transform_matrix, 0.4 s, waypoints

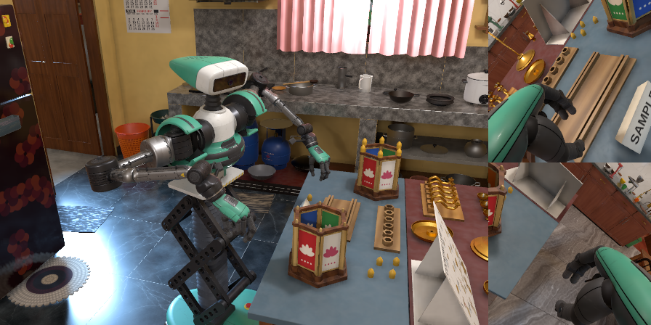R 396 -400 331, 0 0 -100, 96 26 0, 34, tips 15 22 124, 24 71 125, 6 72 125, -10 40 66, -21 39 60. L 291 412 163, 0 -1 -100, -95 31 0, 40, tips 15 -19 124, 24 -74 126, 6 -74 125, -10 -40 66, -21 -39 59. Base. Camera 1003 -1282 1031, -50 76 -40, 84 54 -2
right matrix: -0.263 0.965 -0.004 0.396 0.965 0.263 -0.003 -0.400 -0.001 -0.004 -1.000 0.331; gripper: 0.034; thumb: 0.015 0.022 0.124; index: 0.024 0.071 0.125; middle: 0.006 0.072 0.125; ring: -0.010 0.040 0.066; little: -0.021 0.039 0.060
left matrix: -0.307 -0.952 0.003 0.291 -0.952 0.307 -0.007 0.412 0.006 -0.005 -1.000 0.163; gripper: 0.040; thumb: 0.015 -0.019 0.124; index: 0.024 -0.074 0.126; middle: 0.006 -0.074 0.125; ring: -0.010 -0.040 0.066; little: -0.021 -0.039 0.059
base: 0.000 0.000 0.000

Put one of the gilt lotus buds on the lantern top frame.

right matrix: -0.262 0.965 -0.004 0.397 0.965 0.262 -0.003 -0.400 -0.002 -0.005 -1.000 0.331; gripper: 0.035; little: -0.021 0.039 0.059
left matrix: -0.264 -0.964 0.002 0.240 -0.964 0.264 -0.007 0.452 0.006 -0.003 -1.000 0.087; ring: -0.010 -0.040 0.065; little: -0.021 -0.039 0.060
base: 0.000 0.000 -0.001
